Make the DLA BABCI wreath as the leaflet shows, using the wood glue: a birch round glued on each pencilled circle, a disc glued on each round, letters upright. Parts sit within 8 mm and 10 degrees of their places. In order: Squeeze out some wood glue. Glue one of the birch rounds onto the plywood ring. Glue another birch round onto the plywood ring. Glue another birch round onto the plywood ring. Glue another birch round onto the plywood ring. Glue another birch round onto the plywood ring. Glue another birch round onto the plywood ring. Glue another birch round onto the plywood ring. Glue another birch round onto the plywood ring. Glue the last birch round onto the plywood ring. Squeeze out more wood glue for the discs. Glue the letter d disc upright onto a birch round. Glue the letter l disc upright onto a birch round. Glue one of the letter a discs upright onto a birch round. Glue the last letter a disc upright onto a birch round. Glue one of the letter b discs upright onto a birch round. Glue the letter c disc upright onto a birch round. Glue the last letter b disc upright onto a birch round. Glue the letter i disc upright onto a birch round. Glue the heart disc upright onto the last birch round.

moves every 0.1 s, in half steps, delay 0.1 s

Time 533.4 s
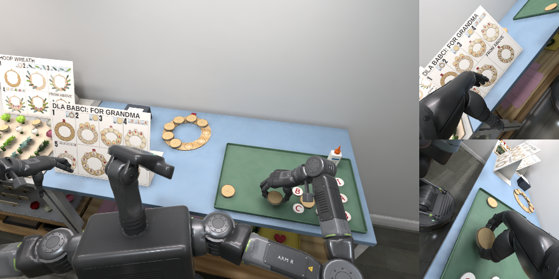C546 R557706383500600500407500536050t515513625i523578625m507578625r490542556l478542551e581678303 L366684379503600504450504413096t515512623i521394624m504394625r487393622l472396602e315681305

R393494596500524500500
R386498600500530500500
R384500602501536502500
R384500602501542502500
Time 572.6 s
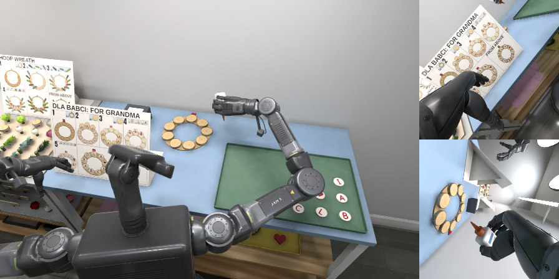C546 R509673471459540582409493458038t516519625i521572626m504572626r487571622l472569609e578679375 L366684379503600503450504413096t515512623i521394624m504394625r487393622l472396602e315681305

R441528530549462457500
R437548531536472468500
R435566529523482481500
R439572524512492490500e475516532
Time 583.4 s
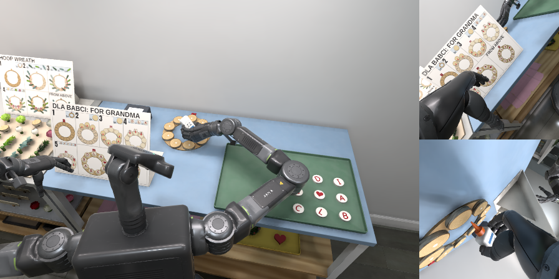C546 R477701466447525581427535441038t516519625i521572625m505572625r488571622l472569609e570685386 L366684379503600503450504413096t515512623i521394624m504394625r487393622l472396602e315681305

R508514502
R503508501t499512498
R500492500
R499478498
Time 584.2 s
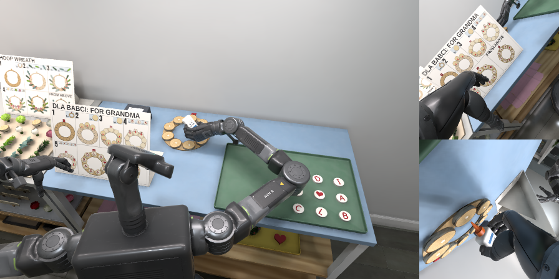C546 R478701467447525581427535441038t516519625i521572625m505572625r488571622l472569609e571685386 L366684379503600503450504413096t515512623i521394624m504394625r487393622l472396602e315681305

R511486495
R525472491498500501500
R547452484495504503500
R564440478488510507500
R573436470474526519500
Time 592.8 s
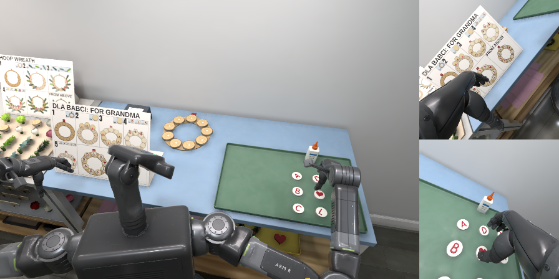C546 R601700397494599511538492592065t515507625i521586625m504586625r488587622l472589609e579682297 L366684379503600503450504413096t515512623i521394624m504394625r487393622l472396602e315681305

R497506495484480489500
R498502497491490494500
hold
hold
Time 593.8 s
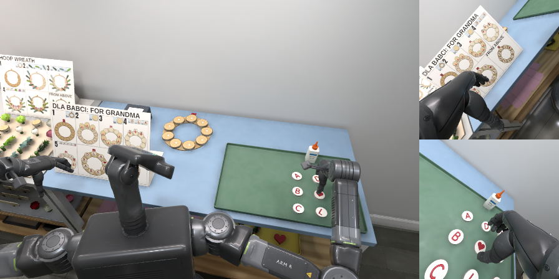C546 R600701395500600500526500597065t515502625i519593626m504570620r488575619l473583610e580680300 L366684379503600504450504413096t515512623i521394624m504394625r487393622l472396602e315681305

Ri498506498r502484459l503473453
Rm501497490l501493468
Rm500499494l500502487
Rt500499500m500500495r500500498l501500497
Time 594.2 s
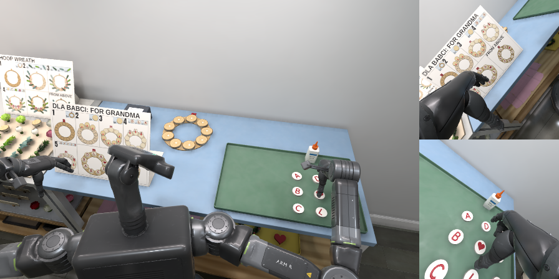C546 R600701395500600500526500596071t515489623i516606623m506543579r490540568l478538565e580680300 L366684379503600504450504413096t515512623i521394624m504394625r487393622l472396602e315681305

Rm500501497l501500498
hold
Rl500500498
Rt500501500i499497501l500501498
R499500503500498500500t500506502i499487502
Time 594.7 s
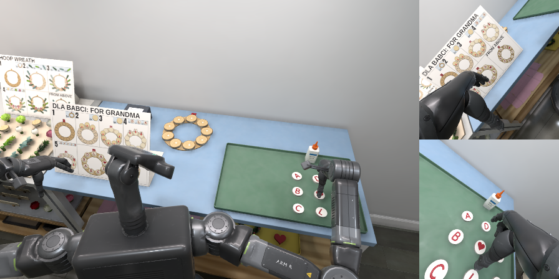C546 R600701395500600500526500596073t515488623i516606623m506544574r490540566l479539561e580680300 L366684379503600504450504413096t515512623i521394624m504394625r487393622l472396602e315681305

R500502504500496500500t500511501i499482498l500500499
R503504508500492500500t500514500i500486495
R505506511500488500500t500511498i500489488
R505510516500482500500t500509493i501492487
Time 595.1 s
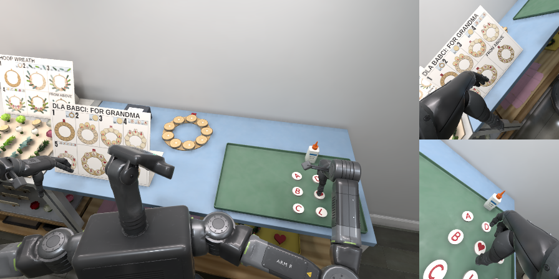C546 R601702396500600500523500597049t515501624i515586621m506544575r490540566l478539560e581680301 L366684379503600504450504413096t515512623i521394624m504394625r487393622l472396602e315681305

R507512519500478500500t501511486i501496492
R509514522500476500500t501510487i500499497
R512516523500474500500t500504500i501496498m500500499r500500499l501500499
R513518525500472500500t499498501i500498497m500500499r500501500l501500500
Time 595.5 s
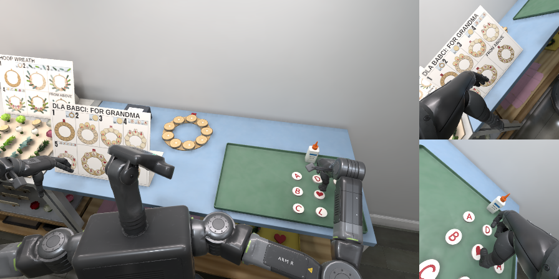C546 R603705400500600500508500600033t516514611i515580610m506544574r490540566l478539560e583682306 L366684379503600504450504413096t515512623i521394624m504394625r487393622l472396602e315681305

R512518526500470500500t499499498i500501500m500499500
R512518526500470500500t500503496i500500501m500500499r500500499l500500499
R511518524500470500500t500507497i500496500m500500497r500500497l500500497
R511516524500472500500t500501499i500501500m500500501r500500501l500500501
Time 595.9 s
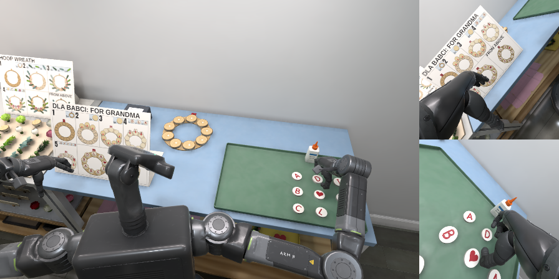C546 R605708404499600500491500600033t515514611i516579609m506543574r490540566l479539559e584683311 L366684379503600504450504413096t515512623i521394624m504394625r487393622l472396602e315681305

R509514522499474498500t499500500i500499499m500500501r500500501l500500501
R509514518499478498500t500502500i500497499m500500498r500500499l500501499
R508512516502480499500t501505499i501494498r500500497l501500497
R506508513502484499500t501499497i500502499m500500501r500500501l500500501
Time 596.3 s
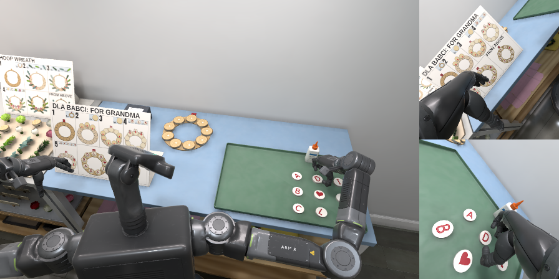C546 R607712408500600499473500596028t515517610i516576608m506543573r490540565l478539559e586683318 L366684379503600504450504413096t515512623i521394624m504394625r487393622l472396602e315681305

R503504508500490500500m500500503l500500502
R500500504l500500502
R499498503500498500500i500502500
R500498500
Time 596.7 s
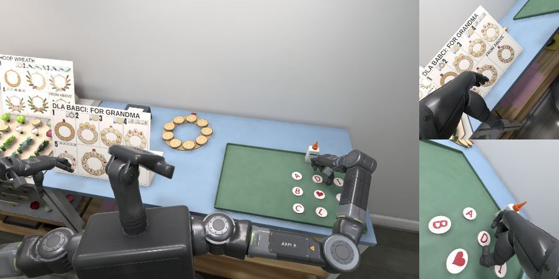C546 R608713410500600500466500594030t516516607i516577607m506543574r490540566l478539559e587684322 L366684379503600504450504413096t515512623i521394624m504394625r487393622l472396602e315681305

hold
hold
R498510501
R498522501
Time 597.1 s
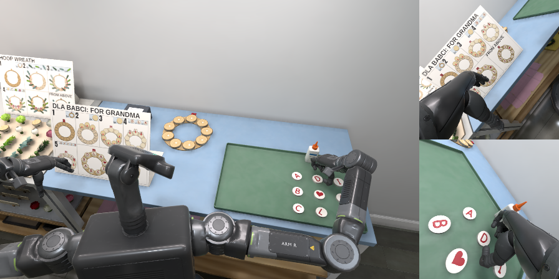C546 R608713410500600500465500594030t516516607i516578607m506543574r490540566l479539559e587684322 L366684379502600503450504413096t515512623i521394624m504394625r487393622l472396602e315681305

R497530499
R499528498
R499522498
R498516501t500502499i500497500
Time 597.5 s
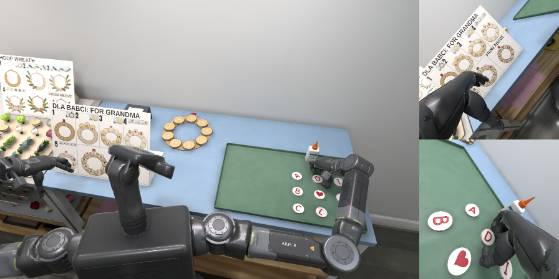C546 R608719410500600500465500594030t516516607i516578607m506543574r490540566l479539559e587684321 L366684379503600503450504413096t515512623i521394624m504394625r487393622l472396602e315681305

Rt500504499i500495500
hold
Rt501505500i501495500
Ri501495500
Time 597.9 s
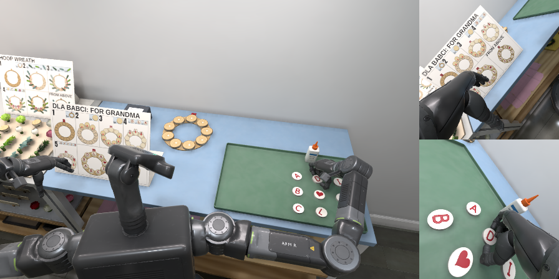C546 R608721410500600500465500594024t516520606i517573607m506543574r490540566l479539559e587684320 L366684379503600503450504413096t515512623i521394624m504394625r487393622l472396602e315681305

Rt500501500i500498500
hold
Rt500503499i501496499m500500497r500500497l500500498
Rt500505499i501494498l501500497
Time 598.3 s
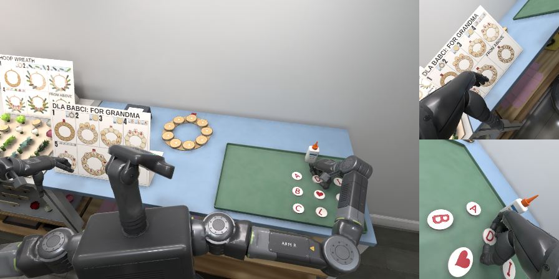C546 R608721410500600500465500594023t516520607i517572608m506543574r490540566l479539559e587684320 L366684379503600503450504413096t515512623i521394624m504394625r487393622l472396602e315681305

Rm500500497r500500497
Rt501507498i501493498m500500497r500500497l501501497
Rm500500497r500500497
Rm500500497r500500497l500500498
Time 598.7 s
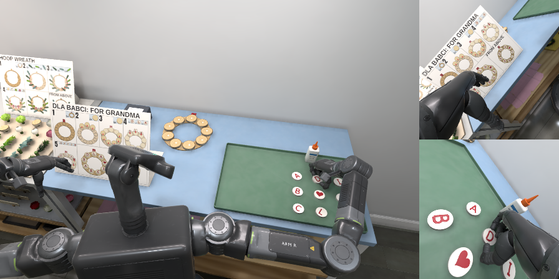C546 R608721410500600500465500594022t516521606i517571608m506544569r490540562l479540556e587684320 L366684379503600503450504413096t515512623i521394624m504394625r487393622l472396602e315681305

Rm500500497r500500497l500500498
R499490498
R499476498m500500497r500501498l500501498
R490456499e500504504
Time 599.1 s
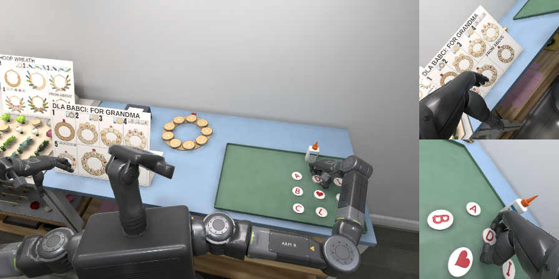C546 R608720410500600500465500594021t517521606i517571608m506544566r490540558l479540553e587684320 L366684379502600503450504413096t515512623i521394624m504394625r487393622l472396602e315681305

R471442499500502500500
R437444497500504500500m500501498r500501499l500501499
R397464494500508500500
R365486493500510500500
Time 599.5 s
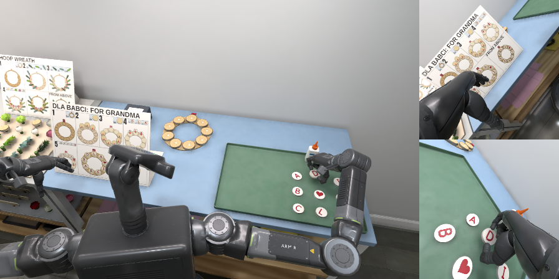C546 R597710410500600500468500595022t517521606i517571608m506544563r490542557l478541552e586684318 L366684379502600503450504413096t515512623i521394624m504394625r487393622l472396602e315681305

R350496495500510500500r499501499e490498461
R348498504500510500500e495500482
R350498514501512502500e502494506
R353500526499512503500e510492539
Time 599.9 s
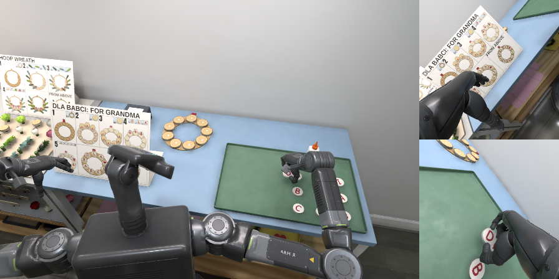C546 R572710409501600500474500596022t517521606i517571608m506545563r490542556l478542551e585683313 L366684379503600504450504413096t515512623i521394624m504394625r487393622l472396602e315681305

R355498537499512503500
R358498549499512503500
R363500560500512500500
R370500571500512500500
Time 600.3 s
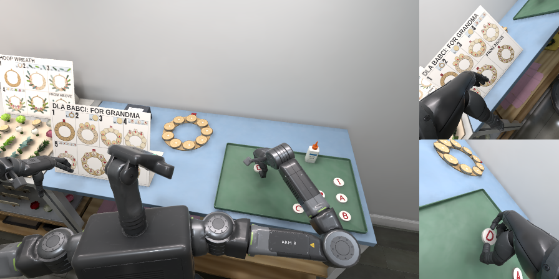C546 R544710416500600500482500598022t517521606i517571608m506545563r490542556l478542551e587681324 L366684379503600504450504413096t515512623i521394624m504394625r487393622l472396602e315680305

R374498582501514502500
R381498592501514502500
R391498600501514502500
R398498607500512500500e427512669
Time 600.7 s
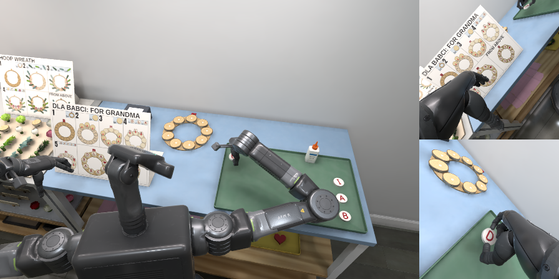C546 R518710435500600500491500600022t517521606i517571608m506545563r490542556l478542551e582685367 L366684379502600503450504413096t515512623i521394624m504394625r487393622l472396602e315681305

R404498613500512500500e417504649
R408496617502512499500e408498632
R411498618503512501500e401498617
R414498618503512501500e394496602
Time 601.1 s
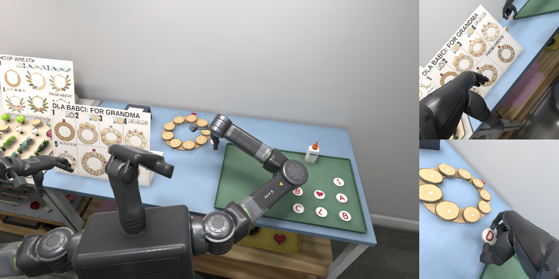C546 R499710457500600499499501600022t517521606i517571608m506545563r490542556l478542551e564685394 L366684379503600503450504413096t515512623i521394624m504394625r487393622l472396602e315681305

R415498620503512501500e388494592
R414498618502512499500e379488581
R409500614502510499500e371488572
R405500605503508501500e368486560
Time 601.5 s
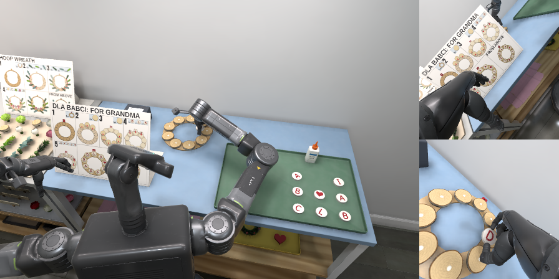C546 R483710477500600499507501600022t517521606i517571608m506545563r490542556l478542551e547684407 L366684379503600503450504413096t515512623i521394624m504394625r487393622l472396602e315681305

R405502593503506501500e366486547
R412504577e374486532
R423502558
R441502542
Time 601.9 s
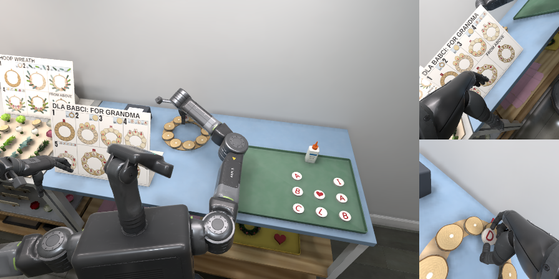C546 R464711494500600499510501599022t517521606i517571608m506545563r490542556l478542551e520681416 L366684379503600503450504413096t515512623i521394624m504394625r487393622l472396602e315680304

R461502527
R480500517
hold
R501496502
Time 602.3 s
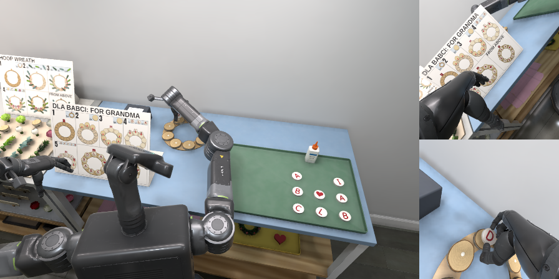C546 R456712499500600499510501600022t517521606i517571608m506545563r490542556l478542551e507680417 L366685379503600503450504413096t515512623i521394624m504394625r487393622l472396602e315680305

hold
hold
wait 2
R505498497
hold
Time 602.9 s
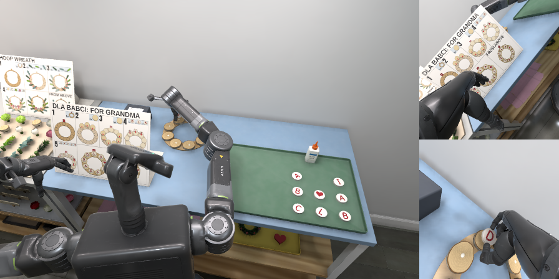C546 R456711500500600500510500600022t517521606i517571608m506545563r490542556l478542551e506680417 L366684379503600503450504413096t515512623i521394624m504394625r487393622l472396602e315680304

R505498497
hold
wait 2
R503506498500496500500
R504512500500492500500
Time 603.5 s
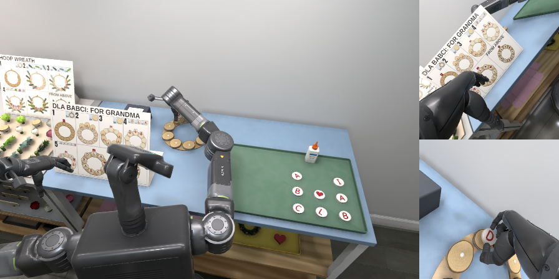C546 R457711499500600500510500600022t517521606i517571608m506545563r490542556l478542551e507680417 L366684379503600503450504413096t515512623i521394624m504394625r487393622l472396602e315680304

R504520500500492500500
R503522498500494500500
R502522496500496500500
R502516499t500504499i501494498
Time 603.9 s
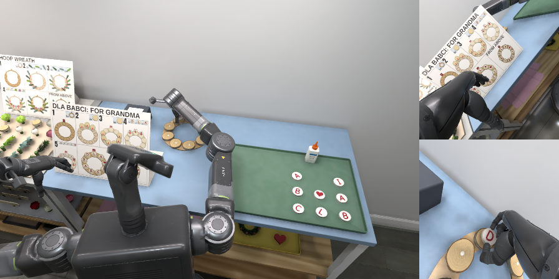C546 R457716499500600500505500600022t517521606i517571608m506545563r490542556l478542551e509683417 L366684379503600503450504413096t515512623i521394624m504394625r487393622l472396602e315680304

R502508499t500501500i500498500
Rt500499500i500501500
Rt500498500
Rt500498500i500502500
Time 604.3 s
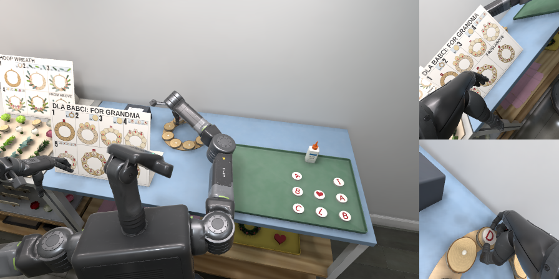C546 R457718499500600500504500600023t517521607i517573608m506545563r490542556l478542551e509684417 L366684379503600503450504413096t515512623i521394624m504394625r487393622l472396602e315680304

Rt498497500i500502500
Rt499496500i499504500
Rt500498500i499504500
Ri500504500
hold
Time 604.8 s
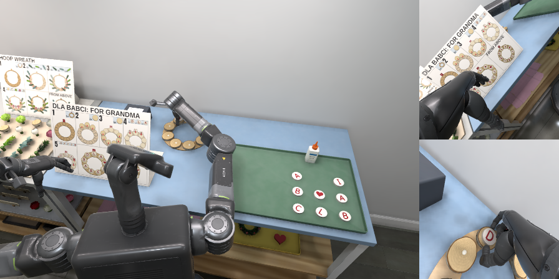C546 R457718499500600500504500600029t516516607i516576608m506545563r490542556l478542551e509684417 L366684379503600503450504413096t515512623i521394624m504394625r487393622l472396602e315680304

Ri500501500m500499504r500500503l500499501
Ri500499500m500498507r500499504l501497503
Rm500498507r501497504l501498505
Rm500500506r500499505l500499503
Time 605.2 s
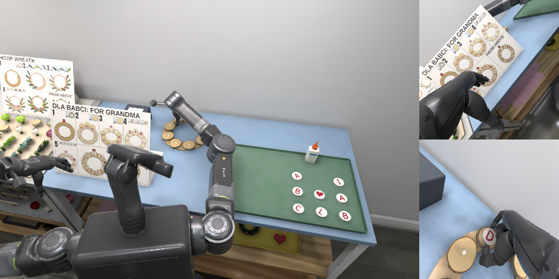C546 R457718499500600500504500600029t516517607i516578608m506543567r490542559l478540553e509684417 L366684379503600503450504413096t515512623i521394624m504394625r487393622l472396602e315680304

Rm500501505r500500504l500500502
Rr500501503l500500502
R503490498r500500502
R502474496r500500502l501500502
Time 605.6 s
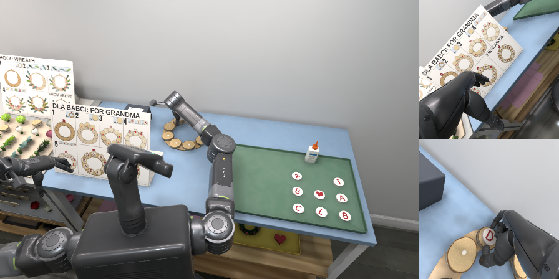C546 R457718499500600500504500600029t516517607i517577608m506543574r490541564l478539557e509684417 L366684379503600503450504413096t515512623i521394624m504394625r487393622l472396602e315680304

R516460485t499499500i499501499
R539452464500502500500l500500502
R570460439500504500500l500500501e597492486
R596476416500506500500e628502474
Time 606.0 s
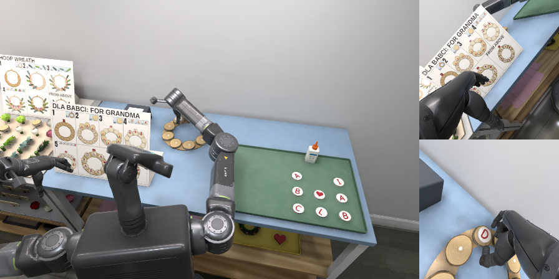C546 R460712497500600500505500600030t516516607i516578607m506544574r490541566l479539559e513682417 L366685379503600503450504413096t515512623i521394624m504394625r487393622l472396602e315680304

R611494402500506500500e641512461
R616500396498508501500e638518448
R615500394498508501500e629514438
R613498395497506499500
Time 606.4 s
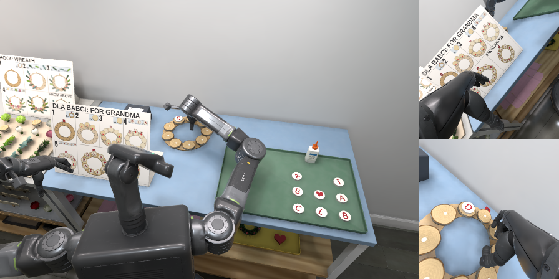C546 R479709480500600501509499600031t516516607i516578607m506544574r490541566l478539559e540683410 L366684379503600503450504413096t515512623i521394624m504394625r487393622l472396602e315681305

R615498394497506499500
R616500396497506499500
R616500396498508501500
R616500396497510499500
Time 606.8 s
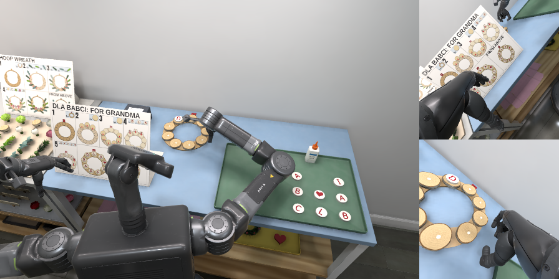C546 R502709460500600501514499599031t516516607i516578607m506544574r490541566l478539559e563685395 L366684379503600503450504413096t515512623i521394624m504394625r487393622l472396602e315681305

R616498396497514499500
R615498394497516499500
R613498395498520501500
R615498394498524501500
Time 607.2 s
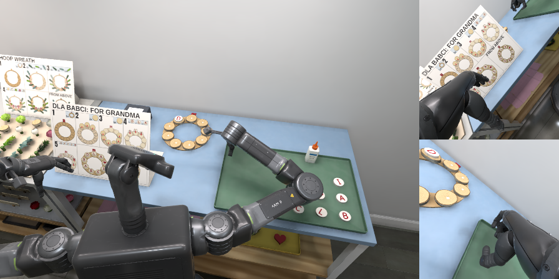C546 R527709438500600501524499597031t516516607i516578607m506544574r490541566l478539559e583685364 L366684379503600503450504413096t515512623i521394624m504394625r487393622l472396602e315681305

R615498397497530499500
R613500395497538499500e520486348
R612498396498546501500e505492355
R613498398500556500500
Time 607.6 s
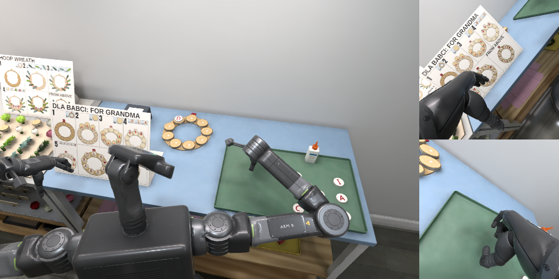C546 R549709419500600500544500590031t516516607i516578607m506544574r490541566l478539559e588682334 L366684379503600503450504413096t515512623i521394624m504394625r487393622l472396602e315681305

R608498401499564498500
R600500408497570499500
R600500411497574499500
R601502410499572498500
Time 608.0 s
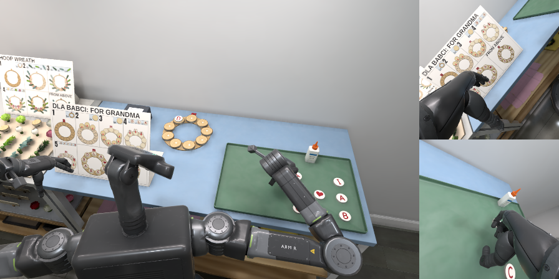C546 R568709402500600501574500567031t516516607i516578607m506544574r490541566l478539559e586681318 L366684379503600504450504413096t515512623i521394624m504394625r487393622l472396602e315680305

R603506409499560498500e466480413
R601510410499544498500e457480406
R592512418500528500500e454490413
R577512430e459508431
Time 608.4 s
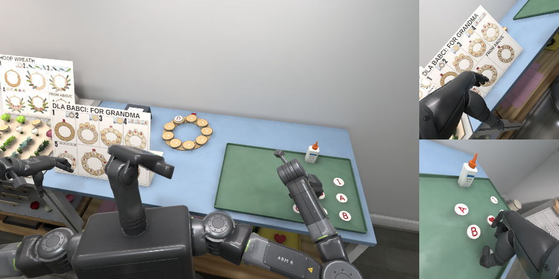C546 R590711383500600500595500530031t516516607i516578607m506544574r490541566l478539559e578678296 L366684379503600504450504413096t515512623i521394624m504394625r487393622l472396602e315681305

R558510449e471522450
R540508465499500498500e481520470
R523504481
R509502492
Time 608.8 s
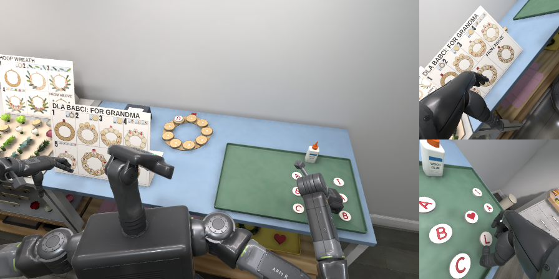C546 R600713374500600501596500527031t516516607i516578607m506544574r490541566l478539559e574681289 L366684379503600504450504413096t515512623i521394624m504394625r487393622l472396602e315680305

hold
hold
hold
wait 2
R496500505
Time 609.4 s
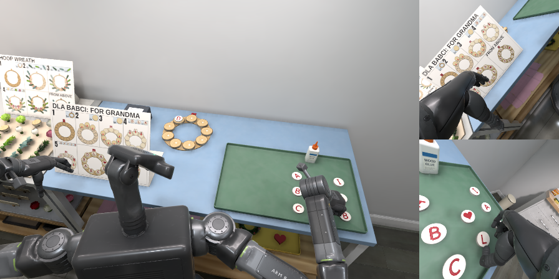C546 R602713373500600500596500527031t516516607i516578607m506544574r490541566l478539559e573681288 L366684379503600504450504413096t515512623i521394624m504394625r487393622l472396602e315681305

hold
hold
hold
R498510501500480500500
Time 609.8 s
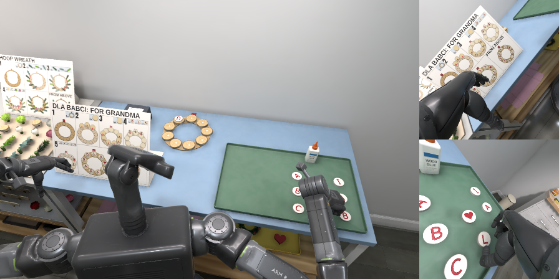C546 R601713373500600500596500527031t516516607i516578607m506544574r490541566l478539559e573681289 L366684379503600504450504413096t515512623i521394624m504394625r487393622l472396602e315681305

R497520502500464500500
R497526502500468500500
R497524502
R498520501
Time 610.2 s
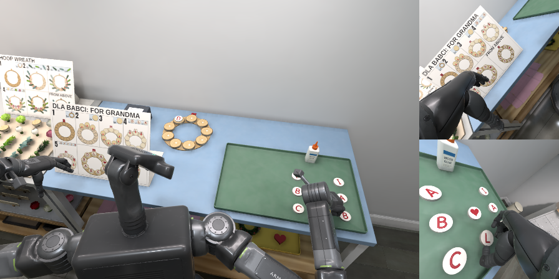C546 R601718373500600500590500543031t516516607i516578607m506544574r490541566l478539559e571683285 L366684379503600504450504413096t515512623i521394624m504394625r487393622l472396602e315681305

R500516500
R501510502
R499508503t500502499i500497500
R498504501t501505499i501495500
